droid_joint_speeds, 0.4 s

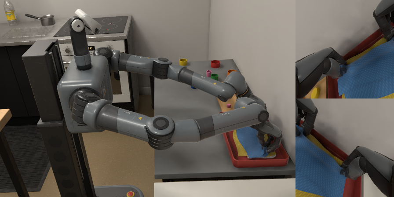R joints 72 43 -57 48 -116 58 -158, 773 -195 41, -1 0 -100, 100 -3 -1, 0, tips 15 37 124, 24 51 125, 6 52 125, -13 48 121. L joints 81 12 -67 43 51 -62 52, 779 -21 43, -1 0 -100, -100 2 1, 0, tips 13 -50 121, 24 -58 126, 6 -67 123, -14 -58 120. Torso joints 543. Base. Camera 353 -1098 829, -4 86 -51, 100 1 -7

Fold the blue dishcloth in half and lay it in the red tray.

[-0.02, 0.02, 0.02, 0.02, 0.03, -0.01, -0.03, 0.88, -0.017, -0.129, 0.054, 0.010, 0.104, 0.036, 0.000, 0.071, 0.018, -0.006, 0.053, 0.000, 0.00, 0.01, 0.00, 0.03, -0.01, -0.01, 0.01, 0.85, -0.015, 0.134, 0.052, 0.007, -0.090, 0.029, 0.000, -0.023, 0.008, -0.002, -0.026, 0.000, 0.000, 0.000, 0.000, 0.000]
